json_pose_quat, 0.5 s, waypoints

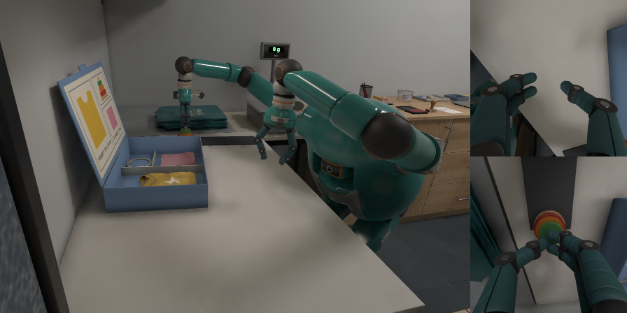R 416 -580 851, 1 0 -100, 43 90 1, 0, tips 0 -8 143, 12 5 145, -12 4 145. L 425 -24 901, 8 -2 -100, 65 -76 7, 35, tips 0 27 145, 12 -26 146, -12 -26 146. Base. Camera 995 537 1243, -56 -73 -40, -80 59 4
{"right": {"position": [0.416, -0.580, 0.851], "rotation": [0.003, 0.223, 0.975, 0.003], "gripper": 0.000, "thumb": [0.000, -0.008, 0.143], "index": [0.012, 0.005, 0.145], "middle": [-0.012, 0.004, 0.145]}, "left": {"position": [0.425, -0.024, 0.901], "rotation": [0.025, 0.937, 0.346, 0.035], "gripper": 0.035, "thumb": [0.000, 0.027, 0.145], "index": [0.012, -0.026, 0.146], "middle": [-0.012, -0.026, 0.146]}, "base": [0.000, 0.000, 0.000]}

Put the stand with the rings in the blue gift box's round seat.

{"right": {"gripper": 0.083, "thumb": [0.000, -0.051, 0.145], "index": [0.012, 0.049, 0.147], "middle": [-0.012, 0.050, 0.146]}, "left": {"thumb": [0.000, 0.028, 0.145]}}
